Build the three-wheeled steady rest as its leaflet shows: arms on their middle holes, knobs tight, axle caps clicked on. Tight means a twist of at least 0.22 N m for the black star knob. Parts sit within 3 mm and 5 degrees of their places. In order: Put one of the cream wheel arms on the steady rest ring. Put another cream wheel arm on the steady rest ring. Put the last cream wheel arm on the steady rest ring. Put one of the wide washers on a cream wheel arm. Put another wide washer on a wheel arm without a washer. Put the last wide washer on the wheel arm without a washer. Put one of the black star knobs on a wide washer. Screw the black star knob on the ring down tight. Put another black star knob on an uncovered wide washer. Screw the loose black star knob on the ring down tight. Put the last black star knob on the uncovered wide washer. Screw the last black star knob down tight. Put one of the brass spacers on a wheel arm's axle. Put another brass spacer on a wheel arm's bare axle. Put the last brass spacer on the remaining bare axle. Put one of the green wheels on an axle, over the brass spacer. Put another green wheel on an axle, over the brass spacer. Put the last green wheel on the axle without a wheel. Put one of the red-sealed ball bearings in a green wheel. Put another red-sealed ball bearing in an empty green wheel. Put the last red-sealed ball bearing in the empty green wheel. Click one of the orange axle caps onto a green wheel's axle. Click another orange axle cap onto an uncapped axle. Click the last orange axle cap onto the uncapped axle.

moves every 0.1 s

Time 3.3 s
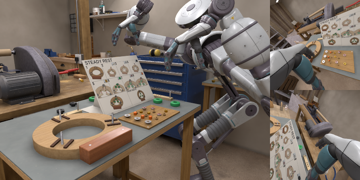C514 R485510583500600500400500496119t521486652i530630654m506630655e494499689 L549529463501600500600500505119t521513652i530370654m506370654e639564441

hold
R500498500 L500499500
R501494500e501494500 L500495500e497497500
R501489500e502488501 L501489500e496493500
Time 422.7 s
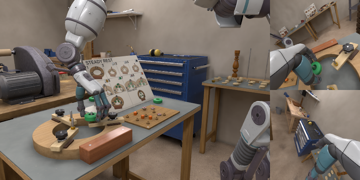C514 R633452628500600500496500600119t521486652i530630654m506630655e736448606 L456574442500600500411500545061t522483653i534402655m509402654e484427495

L500497500
L500493500
L500488500
L501483501t500501500i500498500m500499500e505487507
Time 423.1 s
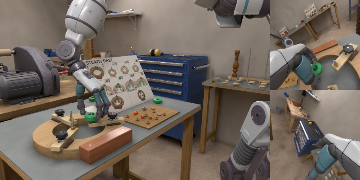C514 R632452628500600500496500600119t521486652i530630654m506630655e736448606 L456572442500600500411500545060t522482653i534402655m509402654e485424496

L505481506500498500500t500505500i500495500m500495500e506485509
L510481513500496500500i500495500
L518487523500492499500
L523493532500488499500
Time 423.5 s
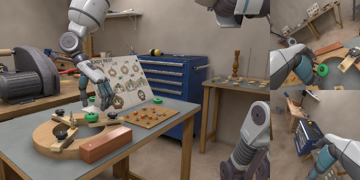C514 R633452628500600500496500600119t521486652i530630654m506630655e736448606 L459564446499600500409500542068t522486653i534398655m509397654e488417499

L528499539501486500500
L531501542501485500500
L532502543501485499500
L532502543500485499500
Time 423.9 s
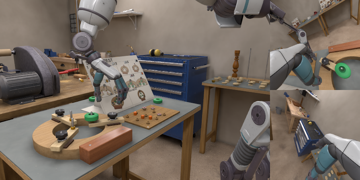C514 R632452628500600500496500600119t521486652i530630654m506630655e736448606 L471563462499600500402499522069t522487653i534397655m509397654e492411503

L532502543500484499500
L533503543501484499500
L533503542501484499500
L533503542501484499500e505492503
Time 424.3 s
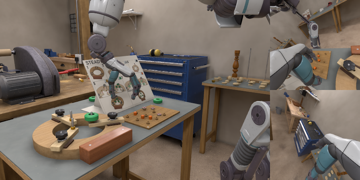C514 R633452628500600500496500600119t521486652i530630654m506630655e736448606 L487565482499600499400499497069t522487653i534397655m509397654e494406505

L533503542501484499500e504494503
L533504543501485499500
L532504544501485500500
L532504543502484500500
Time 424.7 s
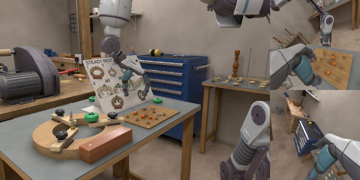C514 R633452628500600500496500600119t521486652i530630654m506630655e736448606 L499566498500600499403499477069t522487653i534397655m509397654e496403506

L532504543502484499500
L531505543501485499500
L531506544501486500500
L530507544501486500500
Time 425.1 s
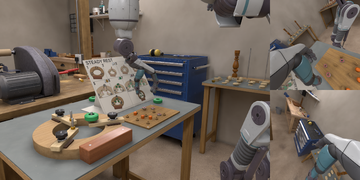C514 R633452628500600500496500600119t521486652i530630654m506630655e736448606 L514568518499600499411499454069t522487653i534397655m509397654e496402503

L530508545501486499500
L528510544501486499500
L525511541502487500500e487522484
L522512536502490500500e486525484
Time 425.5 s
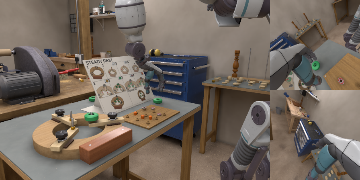C514 R633452628500600500496500600119t521486652i530630654m506630655e736448606 L526572536500600499422499437069t522487653i534397655m509397654e492409499

L517513529501493500500
L513514522501496500500
L508513514501498500500
L504510507
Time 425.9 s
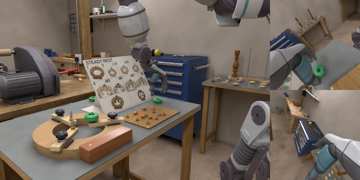C514 R633452628500600500496500600119t521486652i530630654m506630655e736448606 L532578545500600499427499432069t522487653i534397655m509397654e487419496

L501506503
L500504501
L500502501
hold
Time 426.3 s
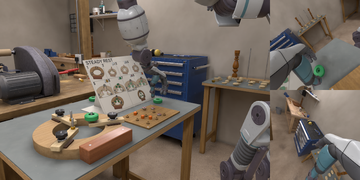C514 R633452628500600500496500600119t521486652i530630654m506630655e736448606 L533580546500600499427500432069t522487653i534397655m509397654e486422495

hold
hold
hold
L499505499
L499511499
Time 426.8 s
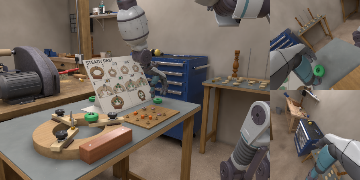C514 R633452628500600500496500600119t521486652i530630654m506630655e736448606 L532581546500600500427500432069t522487653i534397655m509397654e486422495

L499514499
L500513500
L499511500
L500510500
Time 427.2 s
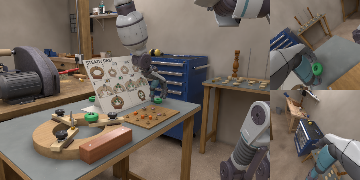C514 R632452628500600500496500600119t521486652i530630654m506630655e736448606 L532586546500600500427500432069t522487653i534397655m509397654e484428494

L500508500
L500505500
L500503500
L500502500
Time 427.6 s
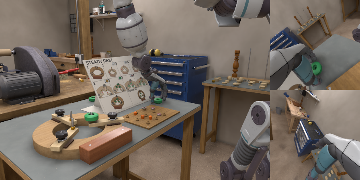C514 R633452628500600500496500600119t521486652i530630654m506630655e736448606 L532588546500600500427500432069t522487653i534397655m509397654e483431494

hold
hold
Lt500495500i500503500m500503500
Lt500494500i500505500m500505500
Lt500494500
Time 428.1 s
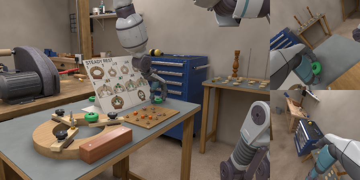C514 R633452628500600500496500600119t521486652i530630654m506630655e736448606 L532589546500600500427500432062t522483653i534401655m509400654e483431494

Lt500496500i500505500m500505500
Lt500496500i500505500m500505500
Li500505500m500505500
Lt500496500i500505500m500505500
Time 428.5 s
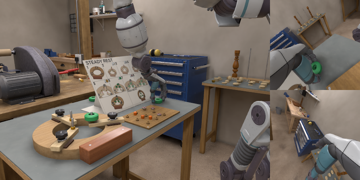C514 R633452628500600500496500600119t521486652i530630654m506630655e736448606 L532589546500600500427500432052t522479653i534406655m509406654e483431494

Lt500496500i500505500m500505500
Lt500496500i500505500m500505500
Lt500499500i500501500m501500500
Lt500493499i500503499m500502499
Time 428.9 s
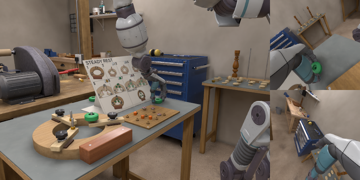C514 R633452628500600500496500600119t521486652i530630654m506630655e736448606 L532589546500600500427500432048t522478654i534409655m509409655e483431494

Lt501486497i499506498m500505498
Lt501482496i499508498m499508497
Lt501483497m500508498
Lt501483497i499510499m500509498
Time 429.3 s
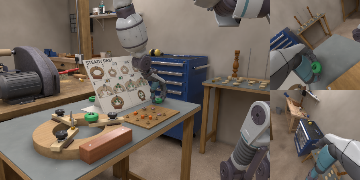C514 R633452628500600500496500600119t521486652i530630654m506630655e736448606 L532589546500600500427500432046t521475653i534409654m509409654e483431494

hold
hold
hold
L500499500
L500497500
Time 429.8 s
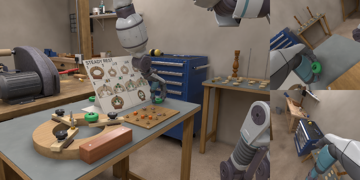C514 R633452628500600500496500600119t521486652i530630654m506630655e736448606 L532589546500600500427500432045t521476653i534410655m509409654e483431494

L500494500
L501491500
L501487500
L499484499
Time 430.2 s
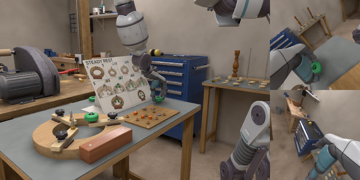C514 R632452628500600500496500600119t521486652i530630654m506630655e736448606 L532585546500600500427500432045t521476653i534410655m509409654e484427494

L492484493
L484486484
L476489476
L470491470
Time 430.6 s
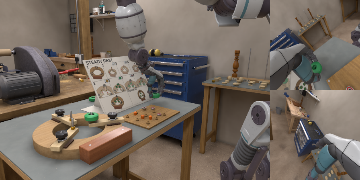C514 R633452628500600500496500600119t521486652i530630654m506630655e736448606 L528579541500600500427500432045t521476653i534410655m509409654e488418494

L465493464500499500500t503482497
L461493461
L460493460500498500500e507487503
L460493459
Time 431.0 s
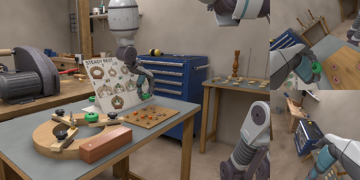C514 R633452628500600500496500600119t521486652i530630654m506630655e736448606 L510576524500600501428501431045t522476653i534410655m509410654e491410494

L460494459499498500500
L460493460499498501500
L461492459499497501500
L461491458
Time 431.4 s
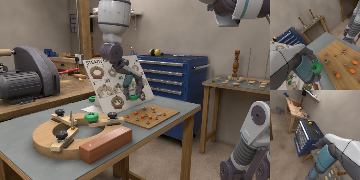C514 R633452628500600500496500600119t521486652i530630654m506630655e736448606 L494572507500600500430500428045t522476653i534410655m509410654e492408494

L461491459499498500500
L461491459499497500500
L462491459500497500500
L462491459500497501500
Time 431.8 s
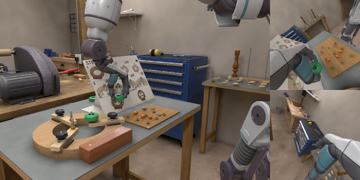C514 R633452628500600500496500600119t521486652i530630654m506630655e736448606 L479569492501600500433500426045t522476653i534410655m509410654e491410492

L462491459499497501500
L462490459499497501500
L461490459
L462490459500498500500
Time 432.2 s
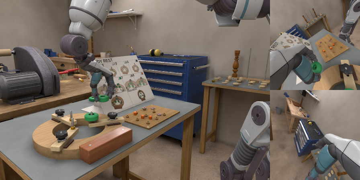C514 R633452628500600500496500600119t521486652i530630654m506630655e736448606 L460564473500600500436500423045t522476653i534410655m509410654e488416488

L462491460500497500500
L462492460500497501500
L465494462
L468497466500499501500
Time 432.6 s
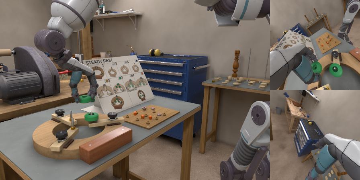C514 R632452628500600500496500600119t521486652i530630654m506630655e736448606 L444560456501600500439501421045t522476653i534410655m509410654e484426484

L475502472499499501500
L481505479
L488508487
L493509493t501483497
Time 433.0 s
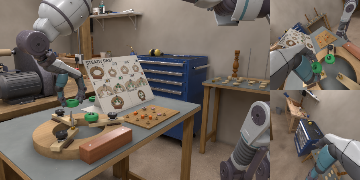C514 R632452628500600500496500600119t521486652i530630654m506630655e736448606 L436561447501600500439500421045t522476653i534410655m509410654e482437481

L497507497
L499504499
hold
hold
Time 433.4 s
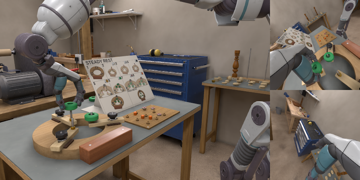C514 R633452628500600500496500600119t521486652i530630654m506630655e736448606 L435564446500600500439500420045t522476653i534410655m509410654e481439481

L500500500
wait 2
L500502500
L501503500
L501504500
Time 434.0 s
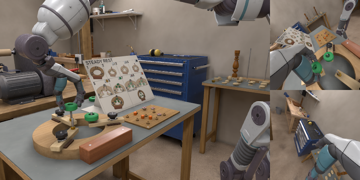C514 R633452628500600500496500600119t521486652i530630654m506630655e736448606 L435564446500600499439500421045t522476653i534410655m509410654e481440480

L500503500
L500503500
L500503500
L500503500
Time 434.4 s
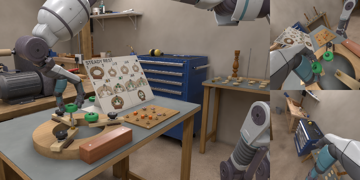C514 R633452628500600500496500600119t521486652i530630654m506630655e736448606 L435566446500600499439500421045t522476653i534410655m509410654e481441480

L500503500
hold
L500501500
hold
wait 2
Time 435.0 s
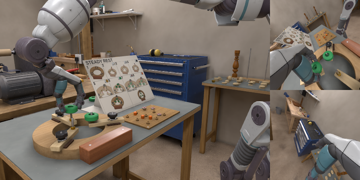C514 R633452628500600500496500600119t521486652i530630654m506630655e736448606 L435567446500600500439500421045t522476653i534410655m509410654e481441480

L500504500
L500508500
L500510500
L500509500
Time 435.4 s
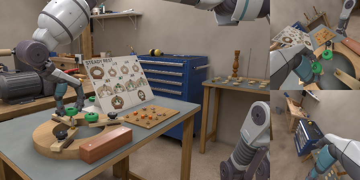C514 R633452628500600500496500600119t521486652i530630654m506630655e736448606 L435570446500600500439500421045t522476653i534410655m509410654e480444480

L500508500
L500507500
L500505500
L500504500
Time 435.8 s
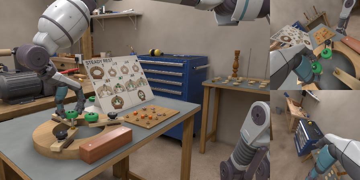C514 R633452628500600500496500600119t521486652i530630654m506630655e736448606 L435573446500600500439500421045t522476653i534410655m509410654e480446480

L500503500
L500503500
hold
hold
hold
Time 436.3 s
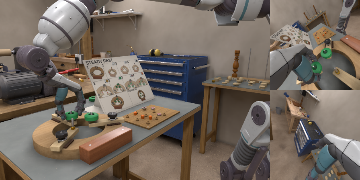C514 R633452628500600500496500600119t521486652i530630654m506630655e736448606 L435574446500600499439500421045t522476653i534410655m509410654e480447479

Lt500491499i499505499m500504499
Lt500499500i500501500m500501500
Lt500501500i500499500m500499500
Li500499500
Lt500501500i500499500m500499500
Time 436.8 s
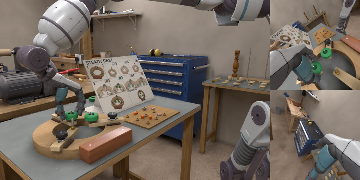C514 R633452628500600500496500600119t521486652i530630654m506630655e736448606 L435573446500600499439500421049t522478653i534408655m509408654e480447479

Li500499500m500499500
Lt500504500i500494500m500495500
Lt500505500i500493500m500493500
Lt500504500i500495500m500495500
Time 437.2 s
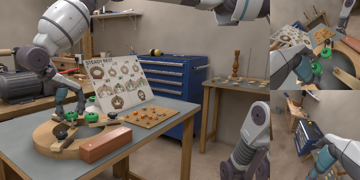C514 R633452628500600500496500600119t521486652i530630654m506630655e736448606 L435573446500600499439500421057t522481653i534404655m509404654e480447479

Lt500501500
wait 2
L500498500
L500495500
L500490500
